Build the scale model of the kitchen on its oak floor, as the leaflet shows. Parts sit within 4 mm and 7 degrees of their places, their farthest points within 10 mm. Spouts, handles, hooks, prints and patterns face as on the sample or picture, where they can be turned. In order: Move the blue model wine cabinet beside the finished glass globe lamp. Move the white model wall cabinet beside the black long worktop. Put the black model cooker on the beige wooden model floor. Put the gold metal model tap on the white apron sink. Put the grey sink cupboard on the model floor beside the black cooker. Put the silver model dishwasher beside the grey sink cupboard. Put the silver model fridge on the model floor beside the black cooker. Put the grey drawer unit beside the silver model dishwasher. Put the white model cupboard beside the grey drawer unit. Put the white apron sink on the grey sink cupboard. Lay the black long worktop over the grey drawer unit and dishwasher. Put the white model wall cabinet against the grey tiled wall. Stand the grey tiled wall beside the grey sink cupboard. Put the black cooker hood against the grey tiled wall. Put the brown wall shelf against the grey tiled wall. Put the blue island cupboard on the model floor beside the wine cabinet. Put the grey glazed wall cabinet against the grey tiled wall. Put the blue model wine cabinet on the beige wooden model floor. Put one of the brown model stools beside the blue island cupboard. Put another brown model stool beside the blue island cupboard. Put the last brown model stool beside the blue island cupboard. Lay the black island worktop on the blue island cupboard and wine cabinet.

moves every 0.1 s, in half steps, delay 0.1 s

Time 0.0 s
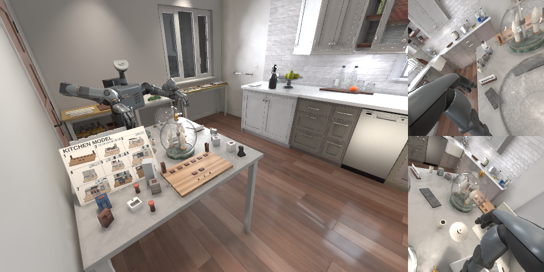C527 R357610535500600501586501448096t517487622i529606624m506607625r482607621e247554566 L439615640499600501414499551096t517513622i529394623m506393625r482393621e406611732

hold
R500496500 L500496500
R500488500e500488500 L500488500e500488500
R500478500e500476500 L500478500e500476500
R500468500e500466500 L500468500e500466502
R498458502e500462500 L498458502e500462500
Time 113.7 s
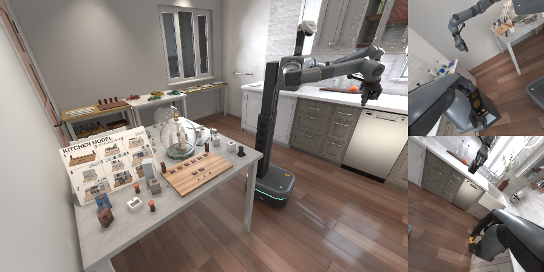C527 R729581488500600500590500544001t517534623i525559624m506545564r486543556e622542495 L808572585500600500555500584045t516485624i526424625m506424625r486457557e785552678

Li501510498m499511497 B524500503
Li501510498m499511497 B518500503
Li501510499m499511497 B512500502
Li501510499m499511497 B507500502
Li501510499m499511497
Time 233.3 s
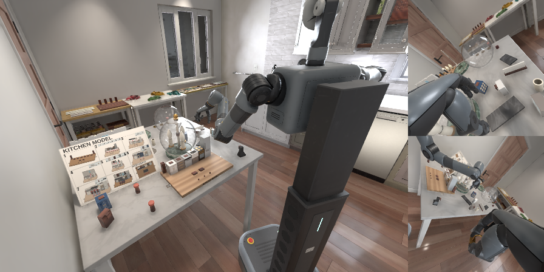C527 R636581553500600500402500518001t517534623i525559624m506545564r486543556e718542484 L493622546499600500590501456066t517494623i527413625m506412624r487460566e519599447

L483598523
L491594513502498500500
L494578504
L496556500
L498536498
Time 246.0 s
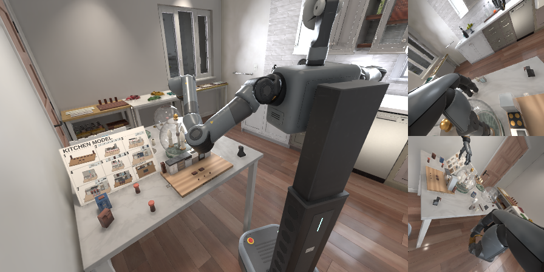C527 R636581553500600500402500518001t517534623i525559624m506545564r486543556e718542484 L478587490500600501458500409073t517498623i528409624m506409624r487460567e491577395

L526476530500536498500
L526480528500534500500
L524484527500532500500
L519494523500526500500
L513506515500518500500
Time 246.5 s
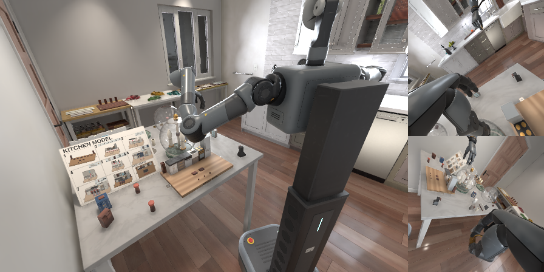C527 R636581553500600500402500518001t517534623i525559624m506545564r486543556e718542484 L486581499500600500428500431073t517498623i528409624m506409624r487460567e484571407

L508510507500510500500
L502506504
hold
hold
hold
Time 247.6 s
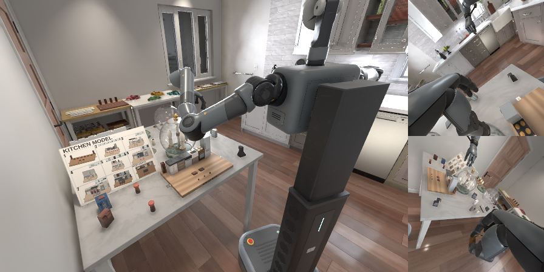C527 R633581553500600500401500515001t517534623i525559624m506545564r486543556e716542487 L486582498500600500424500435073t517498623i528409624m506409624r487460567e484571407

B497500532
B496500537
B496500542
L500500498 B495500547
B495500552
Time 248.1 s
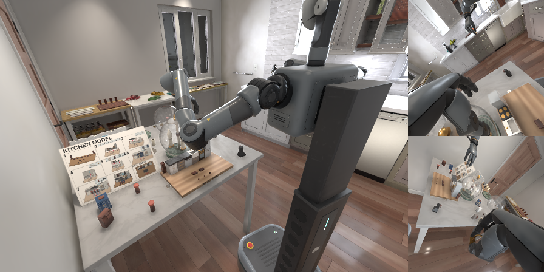C527 R612581553500600500400500500001t517534623i525559624m506545564r486543556e706542499 L475582477500600500434500425073t517498623i528409624m506409624r487460567e487571389

B495500555
B494500559
R498500500 B493500563
L502498498 B493500568
B493500571
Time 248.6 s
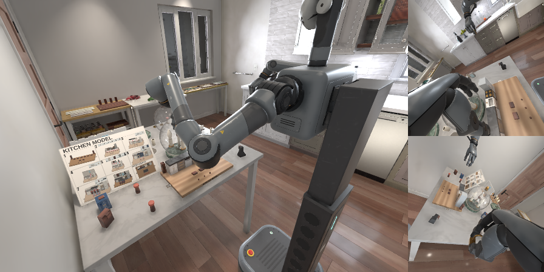C527 R582581548500600500402500478001t517534623i525559624m506545564r486543556e687542515 L465582442500600500453500412073t517498623i528409624m506409624r487460567e496571361

B493499573
B493499576
B492499579
B492499581
B492499583
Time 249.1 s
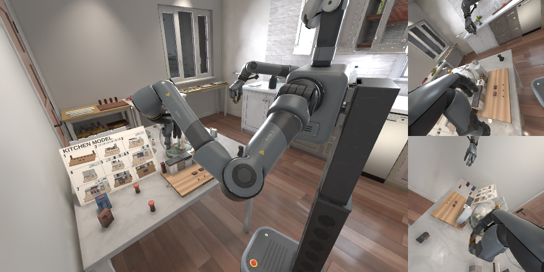C527 R546581531500600500413500451001t517534623i525559624m506545564r486543556e656542530 L464582397501600500480500402073t517498623i528409624m506409624r487460567e517571328

B492499583
L500500498 B491499584
B491499585
B491499585
B492499586
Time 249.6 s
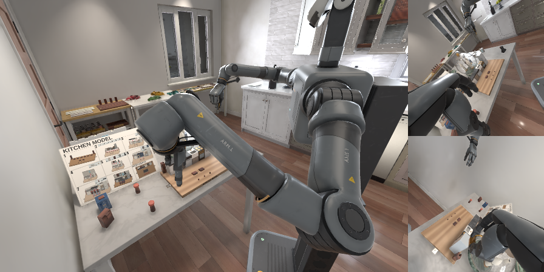C527 R514581501500600500433500426001t517534623i525559624m506545564r486543556e619542535 L479582348500600500512500401073t517498623i528409624m506409624r487460567e550571299

B492499585
Rt503507499 B492499584
B492499582
R502500500 B492499581
B492499580
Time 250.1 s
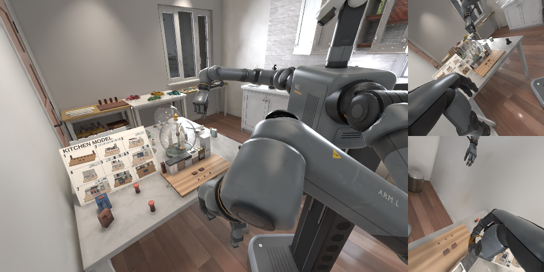C527 R492581462500600500460500409002t518534624i525559624m506545564r486543556e581542528 L508582306500600500543500410073t517498623i528409624m506409624r487460567e592571283

B492499578
B492499575
B493499571
B494499568
B494499565
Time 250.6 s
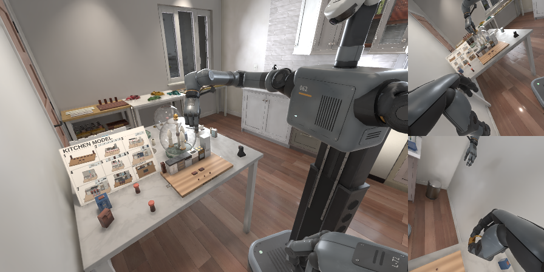C527 R485581427500600500485500401002t518534624i525559624m506545564r486543556e551542512 L542582280500600501565500424073t517498623i528409624m506409624r487460567e633571280

L498500502 B494499562
B494499557
B495499553
L500498502 B495499549
R498500502 B496499545
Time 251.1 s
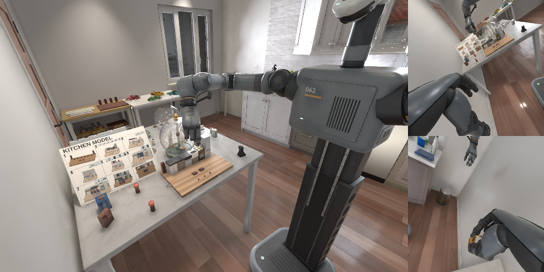C527 R487581393500600500510500401002t518534624i525559624m506545564r486543556e531542493 L578582265500600500582500443073t517498623i528409624m506409624r487460567e664571286

R498500502 B496499540
L498500500 B497499535
R500500502 B497499530
B498499525
R500500502t501507497 B498499519
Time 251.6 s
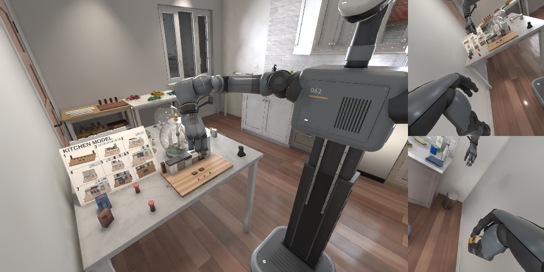C527 R492581375500600500524500403002t518534624i525559624m506545564r486543556e521542479 L600582260500600500589500454073t517498623i528409624m506409624r487460567e683571294

L498500502 B499499514
R498500502 B499499509
R498500502
L498500500
hold
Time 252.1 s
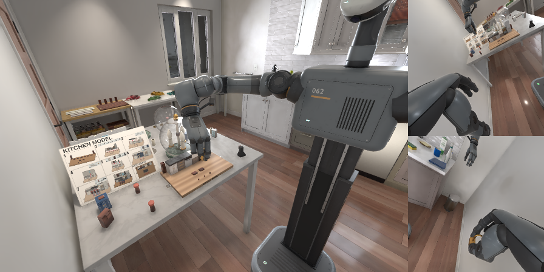C527 R494581370500600500527500404002t517534623i525559624m506545564r486543556e518542474 L605582260500600500591500458073t517498623i528409624m506409624r487460567e688571297

hold
hold
hold
B500500500
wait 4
R497504516502492500500
R494512534502484502500
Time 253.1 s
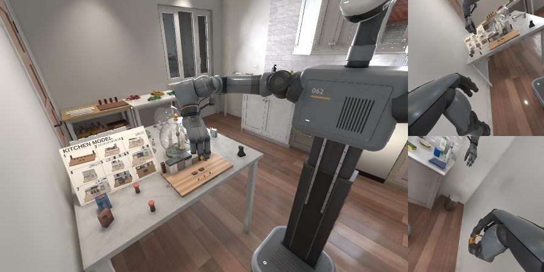C527 R493581371500600500528500404002t517534623i525559624m506545564r486543556e518542474 L605582260500600500591500458073t517498623i528409624m506409624r487460567e688571297

R491516551504478502500
R490520561506474502500
R488522569506470504500t501508498
R487526575506468504500t501510498i499491497
R487526575508466501500t501508498i499493498
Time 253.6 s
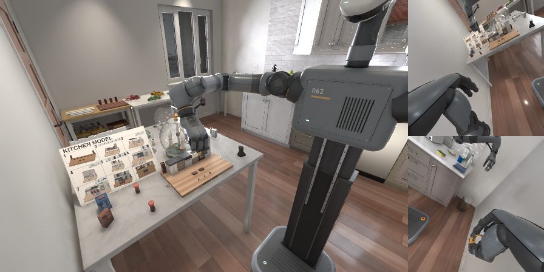C527 R490586387497600504550505414001t517534623i525559624m506545564r486543556e522540479 L605582260500600500591500458073t517498623i528409624m506409624r487460567e688571297

R485526575508466501500t502509498i499491497
R485526575508466501500t503511497i499489496
R487526575510466501500t503512496i499488495
R487526575510466499500t503514496i499486495e506486506
R487526577510466499500t503516495i499485494e504490506
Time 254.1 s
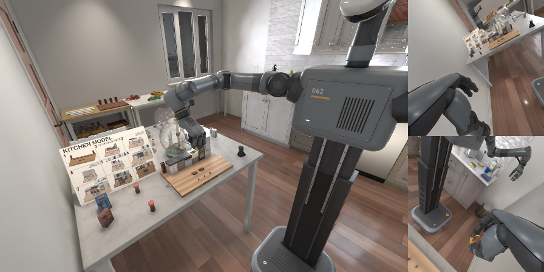C527 R486594408493599509575511435000t517535623i525559624m506545564r486543556e525538483 L605582260500600500591500458073t517498623i528409624m506409624r487460567e688571297

R487526577510468501500e506496508
R487528575510468499500e506494506
R487528575510466499500t504515495e506496506
R487528575510466499500e502498504
R487532577512466499500
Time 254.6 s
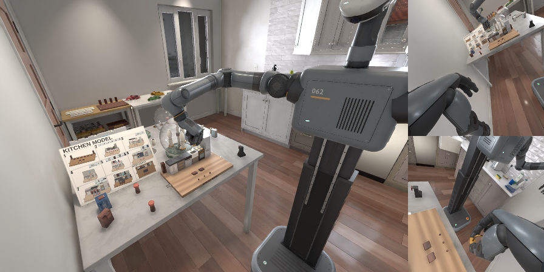C527 R482600427490599513590514459000t516535623i525559624m506545564r486543556e527535485 L605582260500600500591500458073t517498623i528409624m506409624r487460567e688571296

R487530575512468499500
R487530575512468499500
R487532575512466497500
R487534575512468497500
R487536573512468497500
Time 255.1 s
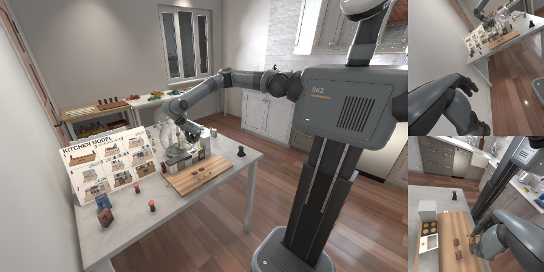C527 R478610450487597520599515494000t516535623i525559624m506545564r486543556e528536486 L605582260500600500591500458073t517498623i528409624m506409624r487460567e688570297

R487538575512466497500
R487540575512468497500
R485546575512468497500
R487552573512468497500t506515495
R488560563510472497500
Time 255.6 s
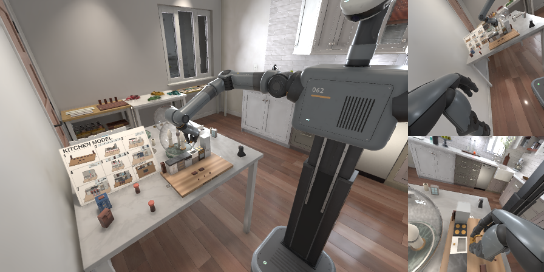C527 R474621471483595525596510526000t516535623i525559624m506545564r486543556e529539487 L605582260500600500591500458073t517498623i528409624m506409624r487460567e688570297

R489560549508478498500
R494552528506488500500
R497540512504494500500
R500524504t503513496i499487495m500500499
R500510500t502508497i499492497
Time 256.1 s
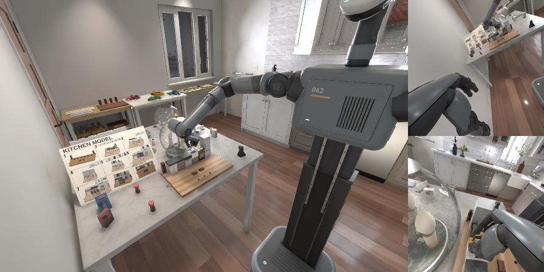C527 R472634481481594528591506540000t518535623i525559624m506545564r486543556e529548487 L605582260500600500591500458073t517498623i528409624m506409624r487460567e688570297

Rt502506498i499494498
hold
hold
hold
hold
hold
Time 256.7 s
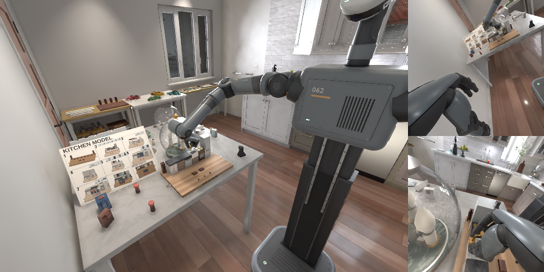C527 R472635481481594528591506540002t518534623i525559624m506545563r486543556e529549487 L605582260500600500591500458073t517498623i528409624m506409624r487460567e688570297

R500500498
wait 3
R502500498
R504504496500498500500
R504508496
R502510496
R500510498
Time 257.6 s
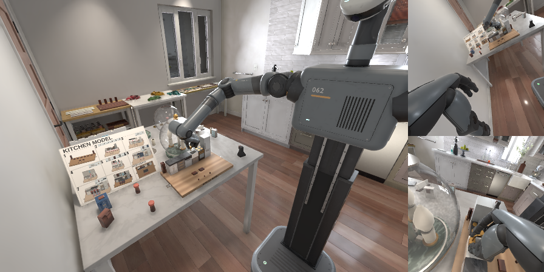C527 R472636480481594528591506541002t518534623i525559624m506545563r486543556e529549486 L605582260500600500591500458073t517498623i528409624m506409624r487460567e688570297

R500508500
R500506502
R502504502
R502504500
R502504500
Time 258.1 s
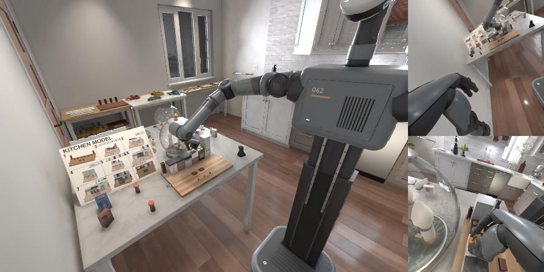C527 R472638480481594528591506541002t518534623i525559624m506545563r486543556e529551486 L605582260500600500591500458073t517498623i528409624m506409624r487460567e688570297

R500504500
R500506500
R500510500t501508498i499493497m500500501
R500512502t501510498i499491497
Rt501511497i499490496
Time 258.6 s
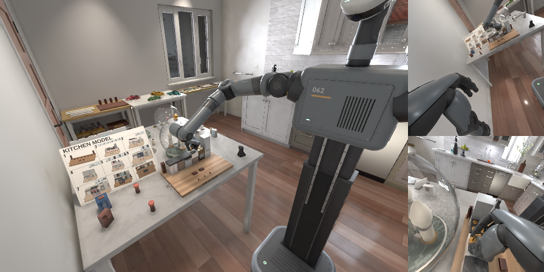C527 R473639480481594528591506541001t518534623i525559624m506545563r486543556e529552486 L605582260500600500591500458073t517498623i528409624m506409624r487460567e688570297

Rt502513496i499489496
Rt503515495i499487495
Rt503516494i499486494
hold
Rt503516495
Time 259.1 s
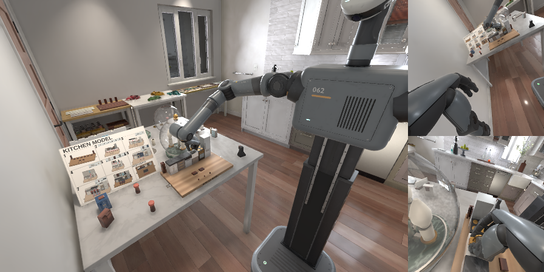C527 R473640480481594528591507541000t517535623i525558624m506545564r486543556e529552486 L605582260500600500591500458073t517498623i528409624m506409624r487460567e688570297

R500508500
R500512500
R502514500
R502514500
hold
